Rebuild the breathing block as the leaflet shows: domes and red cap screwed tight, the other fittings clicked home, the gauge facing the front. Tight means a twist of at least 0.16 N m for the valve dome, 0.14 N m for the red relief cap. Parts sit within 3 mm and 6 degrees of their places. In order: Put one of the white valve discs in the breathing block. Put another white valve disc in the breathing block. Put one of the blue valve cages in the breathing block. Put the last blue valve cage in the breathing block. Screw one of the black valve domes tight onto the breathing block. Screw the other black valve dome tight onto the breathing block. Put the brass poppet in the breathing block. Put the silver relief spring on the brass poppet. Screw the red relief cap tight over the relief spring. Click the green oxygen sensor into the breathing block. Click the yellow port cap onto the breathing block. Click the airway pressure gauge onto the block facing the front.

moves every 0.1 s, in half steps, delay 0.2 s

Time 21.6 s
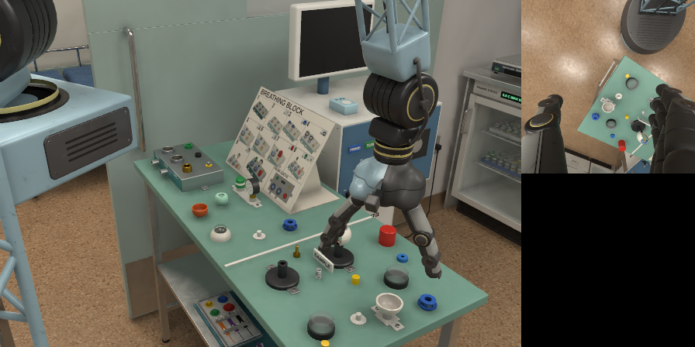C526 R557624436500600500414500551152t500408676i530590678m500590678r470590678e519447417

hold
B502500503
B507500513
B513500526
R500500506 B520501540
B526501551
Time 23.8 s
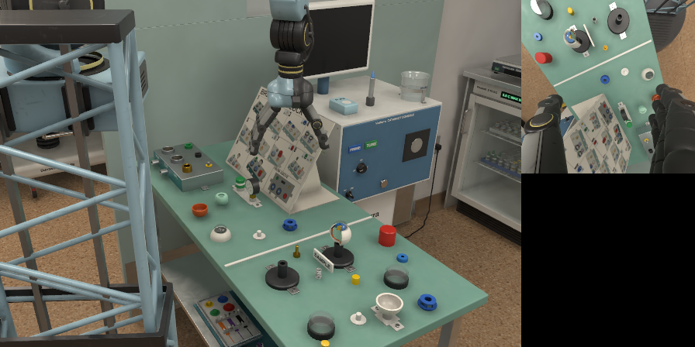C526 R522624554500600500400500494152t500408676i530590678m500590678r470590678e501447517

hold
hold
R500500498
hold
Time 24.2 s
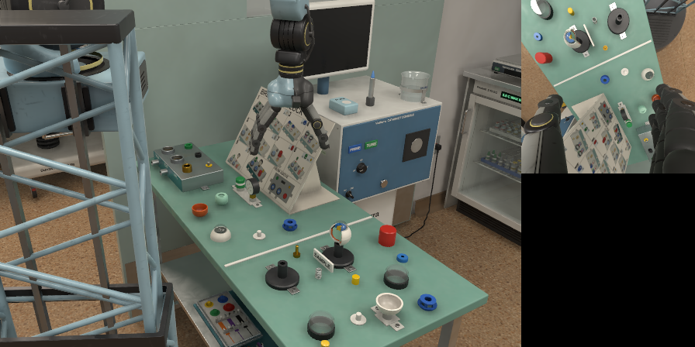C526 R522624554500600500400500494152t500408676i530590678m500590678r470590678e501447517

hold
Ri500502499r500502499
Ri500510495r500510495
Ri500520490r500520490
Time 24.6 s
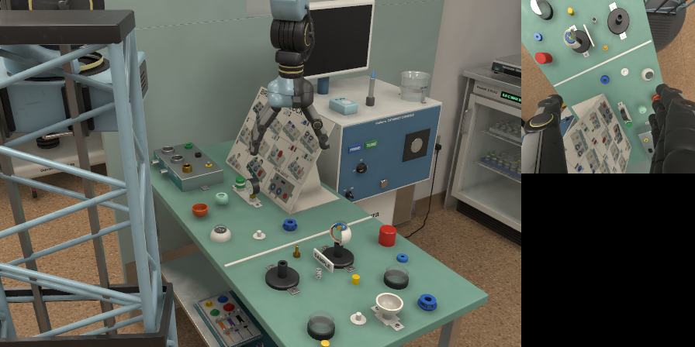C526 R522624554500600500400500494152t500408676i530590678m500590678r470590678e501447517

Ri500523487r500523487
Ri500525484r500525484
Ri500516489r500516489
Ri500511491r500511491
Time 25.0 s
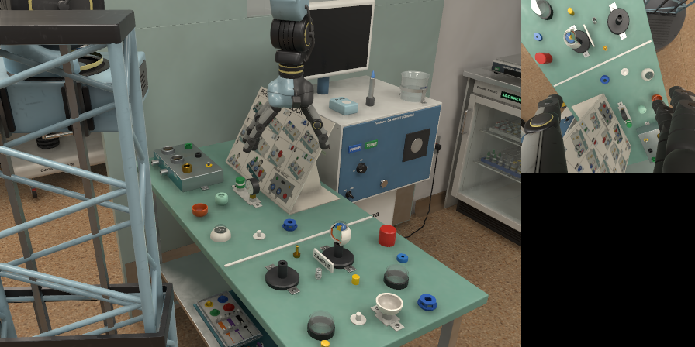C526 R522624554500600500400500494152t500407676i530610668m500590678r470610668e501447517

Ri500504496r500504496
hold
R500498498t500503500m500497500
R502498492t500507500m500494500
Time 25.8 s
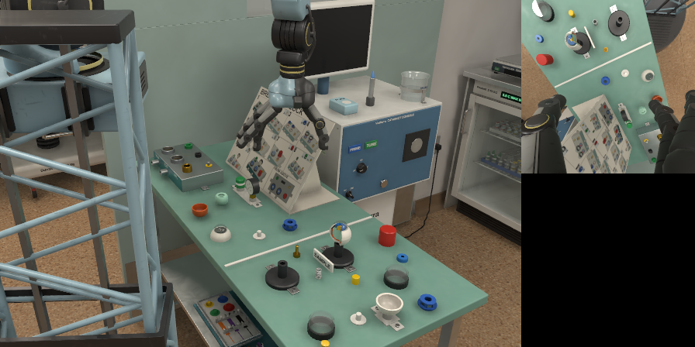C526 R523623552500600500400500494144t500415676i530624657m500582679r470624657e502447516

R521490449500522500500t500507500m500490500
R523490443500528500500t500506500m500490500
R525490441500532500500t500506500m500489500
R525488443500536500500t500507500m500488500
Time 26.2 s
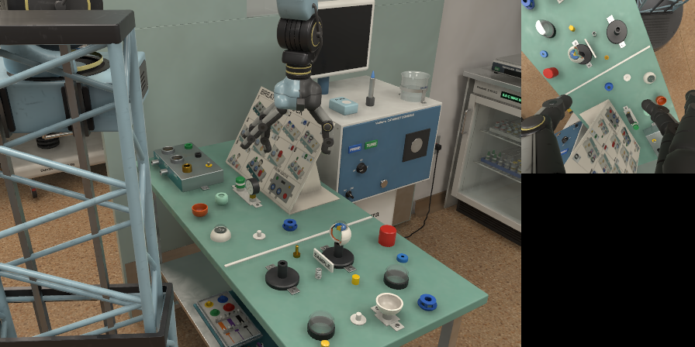C526 R526622543500600500400500506121t500425676i530624657m500569678r470624657e503445511

R525488443500538500500t500508500m500488500
R523490443500538500500t500508499m500488500
R523490445498538500500t500509500m500488499
R521490447498540500500t500509500m500488494
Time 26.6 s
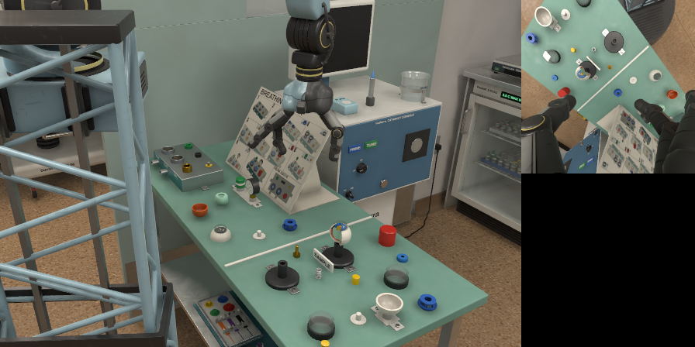C526 R532620532500600501405500531100t500432676i530624657m500556678r470624657e505442503

R521490449500540500500t500509500m500488489
R521490449500540500500t500509500m500489485
R523490449500540500500t500509500m500490488
R521490451500542500500t500509498m500490492
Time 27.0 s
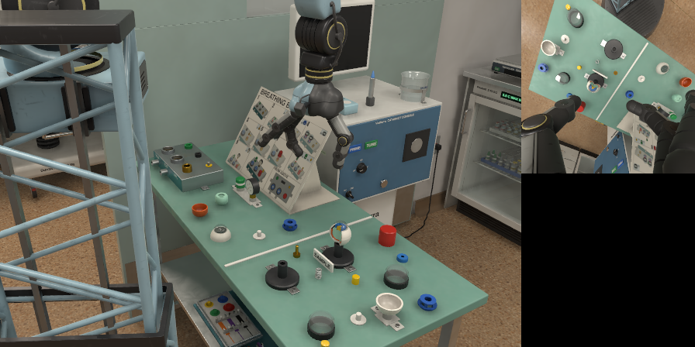C526 R536618521500600500417500556075t500442676i530624657m500540670r470624657e506440498

R521490451500542500500t500510493m500490497
R521490449500540500500t500511488m500491499
R521490447500540500500t500512485m500490500
R521490449500542500500t500511487m500495500
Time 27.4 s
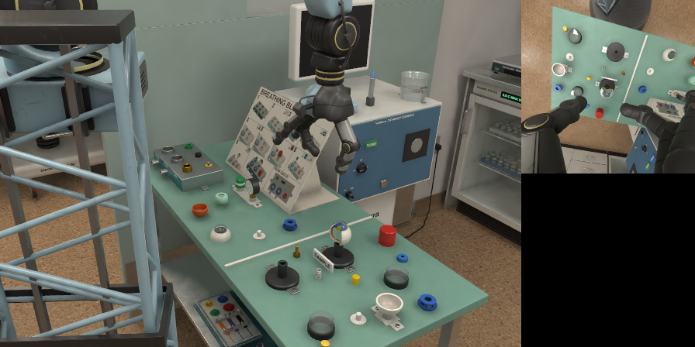C526 R541616511500600500437500577051t500453673i530624657m500528660r470624657e506438492

R521490449498542500500t500510492m500495500
R523490449498540500500t500508497m500496500
R523490447500538500500t500506500
R523490447500538500500t500505501e503496478
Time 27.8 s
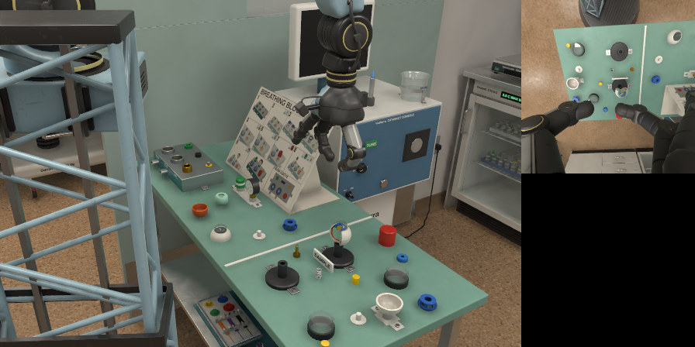C526 R545614501500600500462500592030t500467657i530624657m500521660r470624657e507436486

R523490443500538500500t500506501e501496480
R523488443500536500500t500506500
R525488441500536500500t500506500
R528488439500534500500t500505500
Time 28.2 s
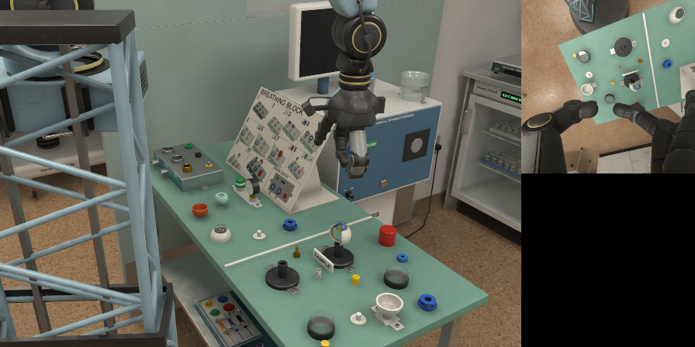C526 R550612490500600500487500599022t500473658i530624657m500518660r470624657e507435482

R525490441500528500500t500501500
R523490445500520500500t500503498i500498502m500493497r500498502
R521490451498514500500t500501499i500501500m500499500r500501500
R518490459t500502499i500500501m500498499r500500501
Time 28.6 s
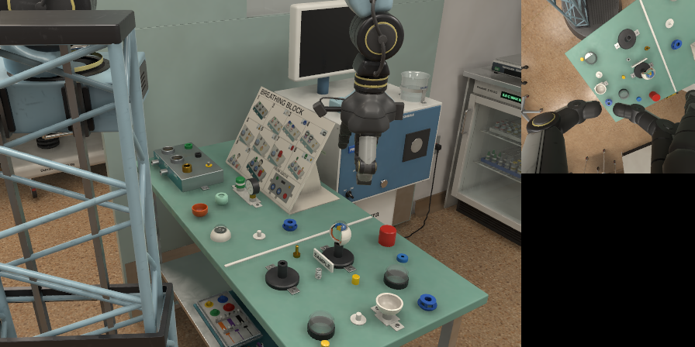C526 R555610478500600500509500600017t500477658i530624657m500518660r470624657e508435475

R514494471t500502500i500501499m500503501r500501499
R507496480500500500500
R503498488i500501499r500501499
R502498494
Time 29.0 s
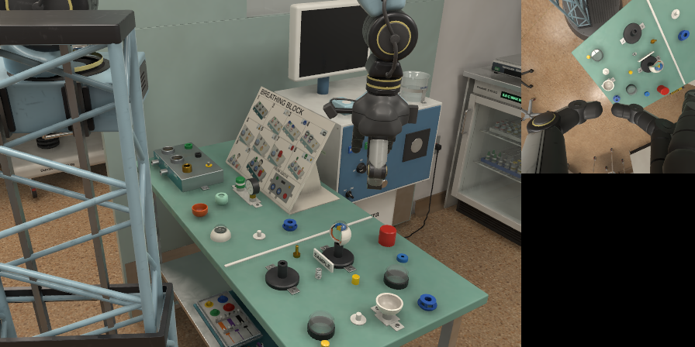C526 R559608471500600500514500599013t500479658i530624657m500516659r470624657e509435471

hold
R500500500
hold
hold
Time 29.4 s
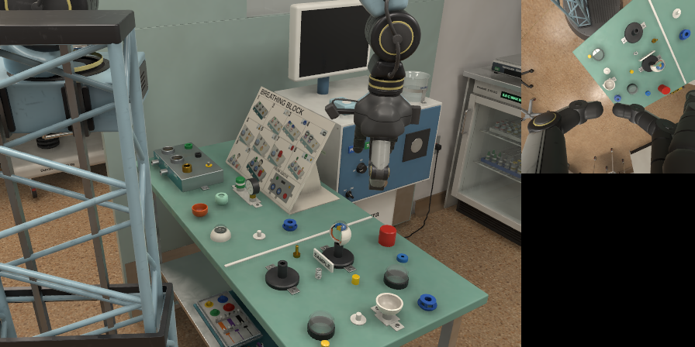C526 R559608469500600500514500599014t500480658i530625657m500517660r470625657e509435469

R500502500
R500508500e500508502
R500516500e500516502
R500524500e498526502
R500532500e500534500
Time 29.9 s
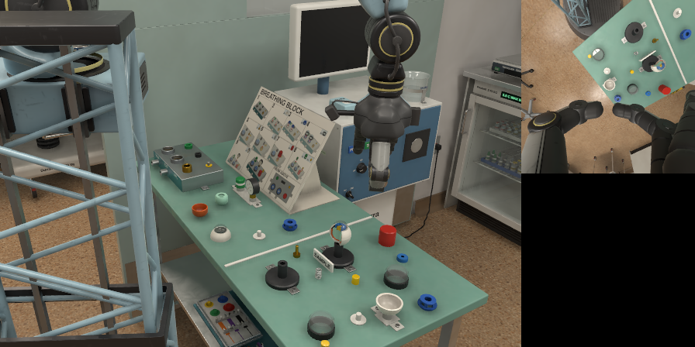C526 R559609469500600500514500599014t500480658i530625656m500517660r470625657e509435470

R498542500e502542500
R500550500e506548500
R500554500e506550500
R500550500e504550498
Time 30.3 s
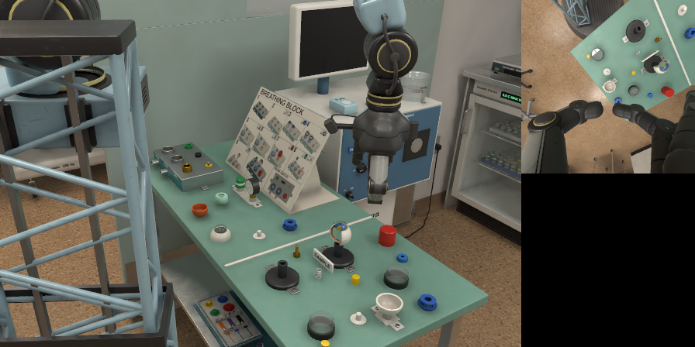C526 R559616469500600500514500599014t500480658i530625656m500517660r470625657e509442470

R498544500e500546498
R498542500e498544500
R500544500e500544500
R500546500e502546500
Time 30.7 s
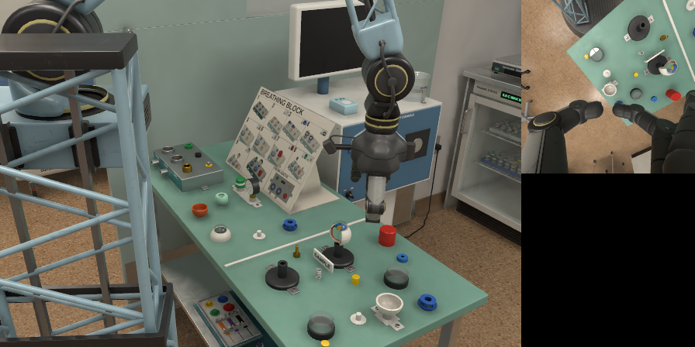C526 R559626469500600500514500599014t500480658i530625656m500517660r470625657e510451470

R500544500e500544500
R498544500e500544500
R498542500e500544500
R500542500e500542500
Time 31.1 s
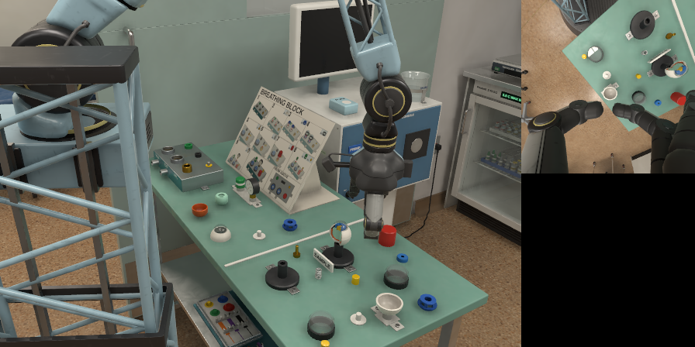C526 R559635469500600500514500599014t500480658i530625656m500517660r470625657e510460470

R500542500e498542500
R500544500e500544500
R500544500e500544500
R500542500e498542500
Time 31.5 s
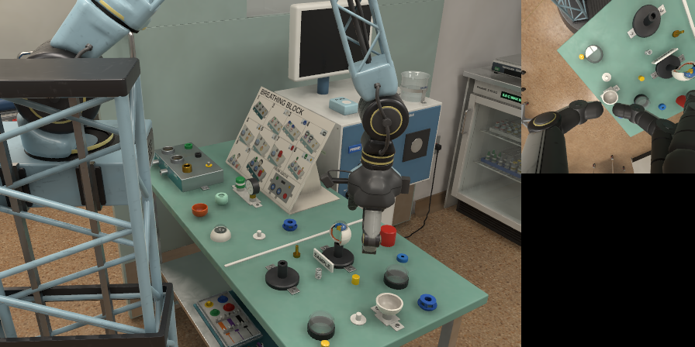C526 R559644469500600500514500599014t500480658i530625656m500517660r470625657e510469470

R500542500e498544500
R498544500e500546500
R500544500e500544500
R500544500e500544500
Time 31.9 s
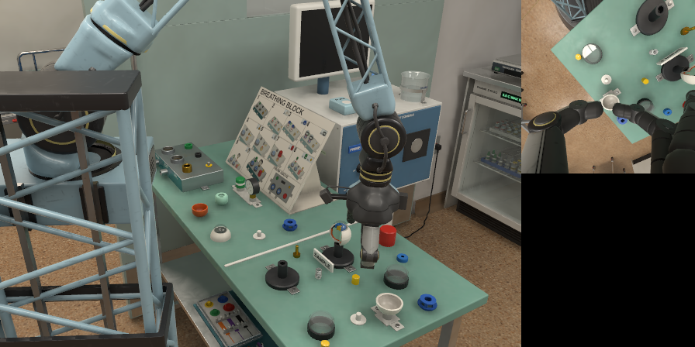C526 R559653469500600500514500599014t500480658i530625656m500517660r470625657e510478470

R500542500e498544500
R498546500e500546500
R500544500e500544500
R500542500e500544500
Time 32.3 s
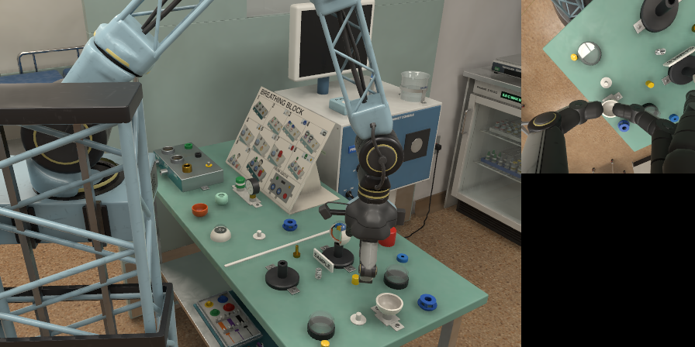C526 R559662469500600500514500599014t500480658i530625656m500517660r470625657e510487470

R500542500e500544500
R498544500e500544500
R500542500e498542500
R500534500e494538500
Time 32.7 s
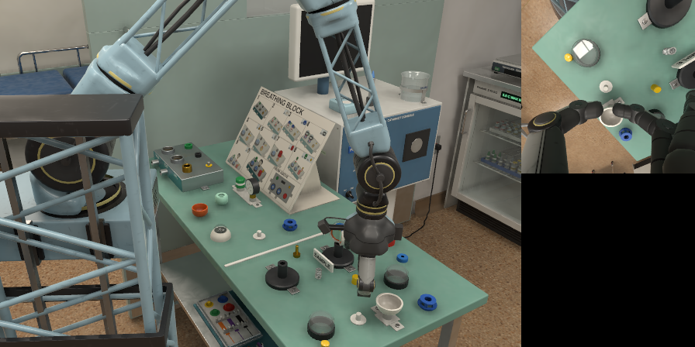C526 R559671469500600500514500599014t500480658i530625656m500517660r470625657e510496470

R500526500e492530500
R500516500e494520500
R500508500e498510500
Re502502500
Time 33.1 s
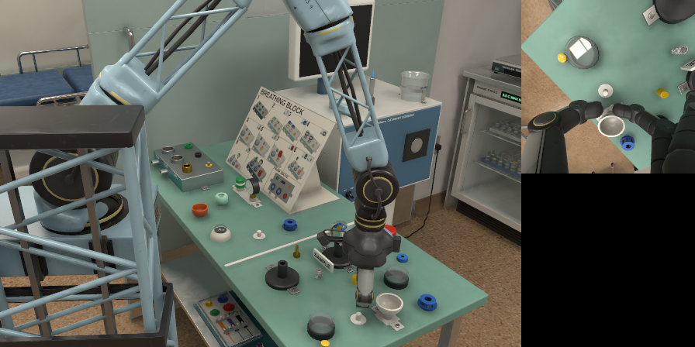C526 R559677469500600500514500599014t500480658i530625656m500517660r470625657e509503470

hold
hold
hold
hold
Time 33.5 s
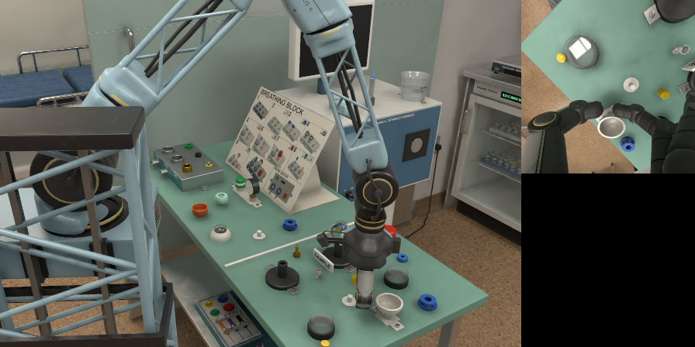C526 R559678469500600500514500599014t500480658i530625656m500517660r470625657e509504470

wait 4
R496494508
R493488516500498500500
R491486520500482500500
R491490516500464500500
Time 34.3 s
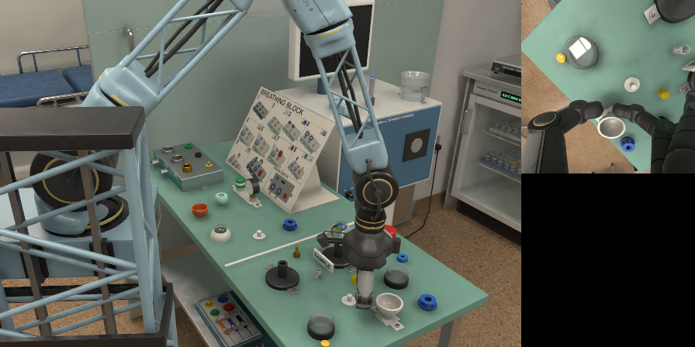C526 R559678470500600500514500599014t500480658i530625656m500517660r470625657e509504470

R493492514500446502500
R495492514500434500500
R495492516502422500500
R493492516502414500500
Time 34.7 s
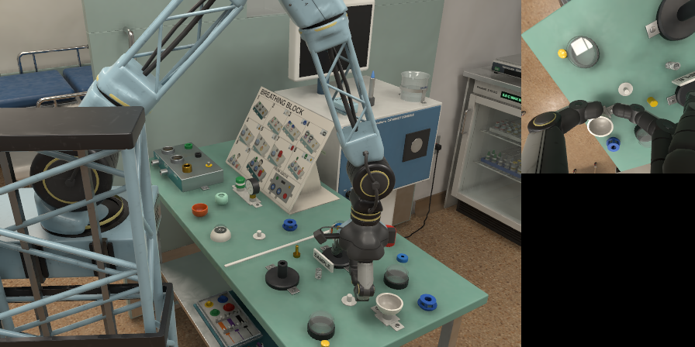C526 R557675473500600500492500600014t500480658i530625656m500517660r470625656e507502469

R495494514500412500500
R495498516500410500500
R495502518500410500500
R497504516502412500500
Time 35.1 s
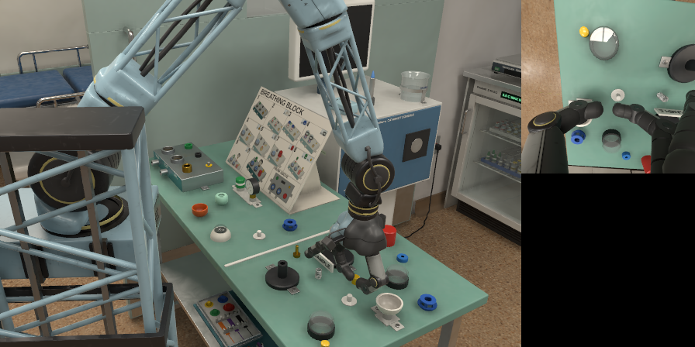C526 R556674476500600500439500579014t500480658i530625656m500517660r470625656e506501463

R499506516502418500500e509510476
R499508514500426500500e511512481
R501510514500440500500e513512485
R501512510500454500500
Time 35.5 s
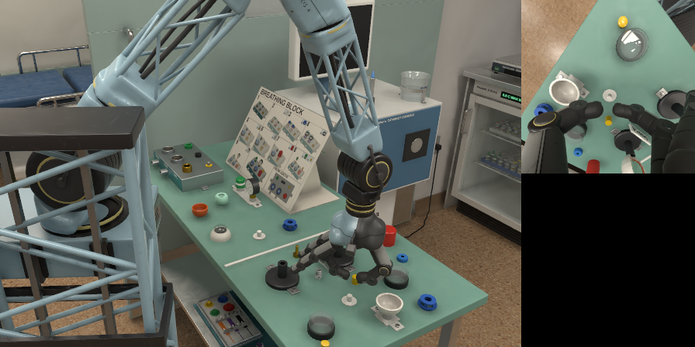C526 R556674479500600500404500529014t500480658i530625656m500517660r470625656e507502457

R501516510500474500500
R501518510500490500500
R504514508
hold
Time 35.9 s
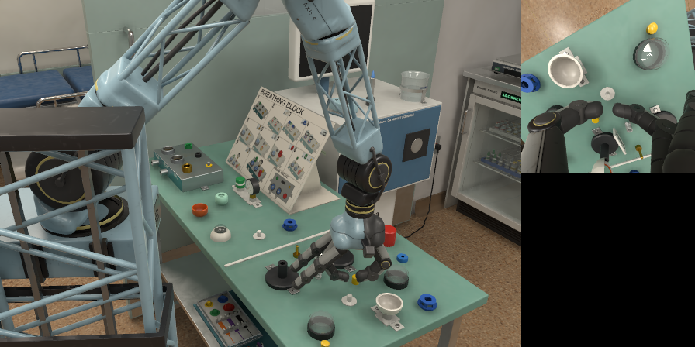C526 R556677482500600500400500495014t500480658i530625656m500517660r470625656e510505455

R500502500
hold
hold
hold
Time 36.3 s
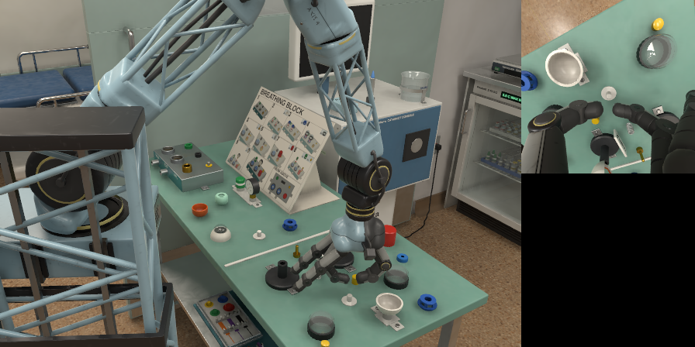C526 R556679483500600500400500495014t500480658i530625656m500517660r470625656e512506456

R498506504
R496514506500498500500
R496522508
R496526506
R498530504
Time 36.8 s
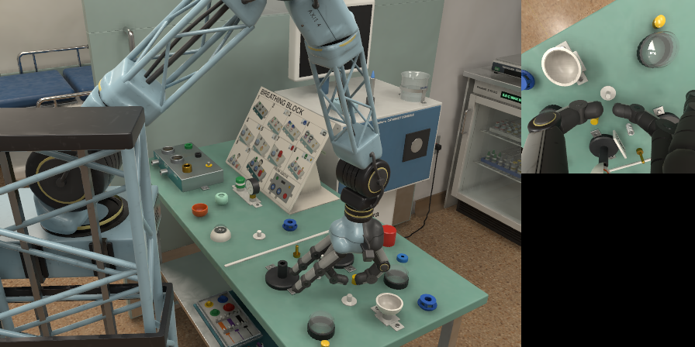C526 R556680484500600500400500494014t500480658i530625656m500517660r470625656e512507457

R498532502
R500528500
R500520500500500498500
R500514500
